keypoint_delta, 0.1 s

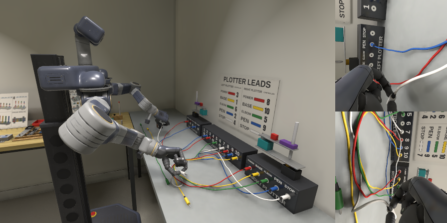R 56 416 575, 52 62 -59, 79 -8 60, 1, tips 17 36 106, 19 58 108, 7 45 62, -10 44 55, -22 42 50. L -39 420 1153, -4 77 64, -99 -9 6, 1, tips 17 -36 106, 20 -58 108, 6 -45 62, -10 -43 56, -22 -42 50. Base. Camera 486, 0 27 96, 100 1 0

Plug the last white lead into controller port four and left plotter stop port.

R490499534529499524519499522t501509496i501492496m500500500r500500500l500500500 L514497496522503498512504493t502484490i502516489m500500501r500500500l500500500 B500500500
